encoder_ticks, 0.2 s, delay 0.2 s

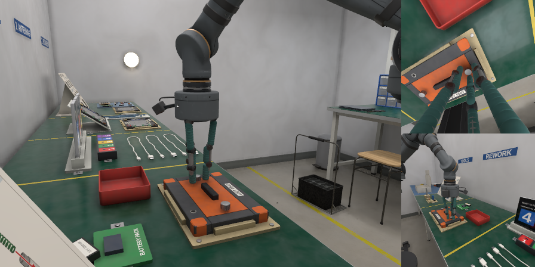R joints -36 53 46 94 -12 46 100, 578 -28 42, 0 0 -100, 77 -64 0, 27. Torso joints 741. Base. Camera 398 581 286, 26 -94 -22, -96 -27 0
1640,2650,2571,3117,1910,2576,3190,27,741,0,0,2048

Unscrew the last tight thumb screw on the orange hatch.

1611,2687,2581,3095,1907,2591,3497,27,741,0,0,2048
